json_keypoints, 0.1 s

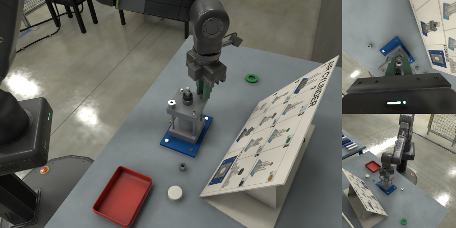R 687 -137 161, 0 0 -100, 33 -94 0, 18. Base. Camera 501 -616 660, 12 64 -76, 97 -23 -4
{"arm": {"points": [687.1, -137.0, 281.3, 681.0, -118.5, 161.3, 693.5, -154.6, 161.2]}, "base": [0.0, 0.0, 0.000]}

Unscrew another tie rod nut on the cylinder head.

{"arm": {"points": [686.6, -137.1, 281.3, 678.9, -129.7, 161.4, 693.9, -143.3, 161.3]}, "base": [-0.3, 0.0, 0.000]}
